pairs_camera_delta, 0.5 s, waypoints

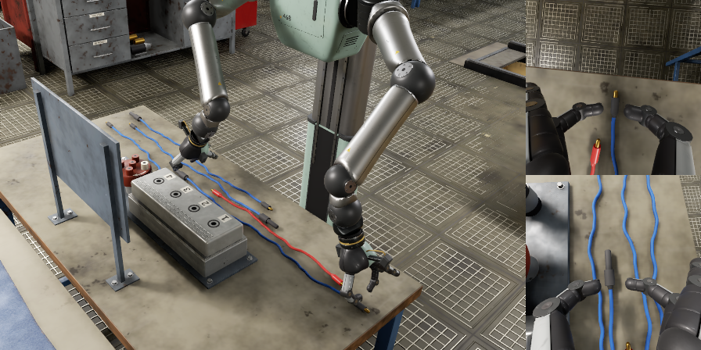R -251 -36 1734, -36 47 81, 74 -38 55, 31, tips 0 -26 129, 23 102 129, 0 23 130, -23 102 129. L 247 292 1288, 26 91 33, -71 41 -57, 26, tips 0 23 129, 23 -101 130, 0 -21 130, -23 -101 130. Base. Camera 1838, 5 -84 -54

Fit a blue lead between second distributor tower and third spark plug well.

R: position x=-8 y=+36 z=+28 rotation rx=-0.1 ry=-0.1 rz=+0.0 grip=+1 thumb thumb_x=+0 thumb_y=+1 thumb_z=+0 index index_x=+0 index_y=+0 index_z=+0 middle middle_x=+0 middle_y=+0 middle_z=+0 ring ring_x=+0 ring_y=+0 ring_z=+0 | L: position x=-5 y=+32 z=+28 rotation rx=+0.1 ry=+0.4 rz=+0.2 grip=+1 thumb thumb_x=+0 thumb_y=+0 thumb_z=+0 index index_x=+0 index_y=-1 index_z=-1 middle middle_x=+0 middle_y=+0 middle_z=+0 ring ring_x=+0 ring_y=-1 ring_z=-1 | base forward=+0 left=+0 turn_left=+0.0
